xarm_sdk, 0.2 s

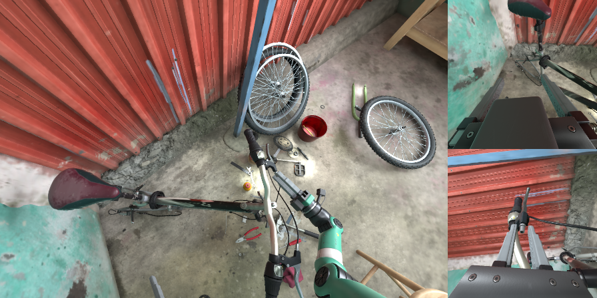R 311 -274 637, 95 31 1, -6 22 -97, 24. L 163 279 674, 68 33 -66, 44 -90 0, 80. Base. Camera 251 -23 1326, 33 -15 -93, -41 -91 0
right.set_servo_cartesian([310.8, -273.9, 636.6, -89.2, 12.8, -71.6])
right.set_gripper_position(252)
left.set_servo_cartesian([163.4, 279.2, 674.4, -179.8, -48.7, 25.7])
left.set_gripper_position(850)
base.move(0.0, 0.0, 0.0)

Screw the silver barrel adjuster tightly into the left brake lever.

right.set_servo_cartesian([310.5, -273.4, 637.3, -97.5, -3.7, -70.7])
left.set_servo_cartesian([163.5, 279.2, 674.1, -179.8, -48.7, 25.7])
base.move(-0.2, -0.1, 0.0)
